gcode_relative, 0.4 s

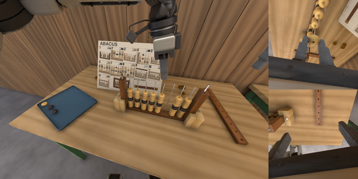R 370 -409 287, 0 0 -100, 0 -100 0, 110. L 398 -95 240, -4 -23 -97, 99 -15 0, 24. Base. Head 1 41. Camera 124 2 400, 76 1 -66, 2 -100 0

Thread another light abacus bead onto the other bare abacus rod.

T2 G91 G1 X-5.4 Y-45.1 Z-6.7 A-0.2 B0.2 C0.4 S16.8
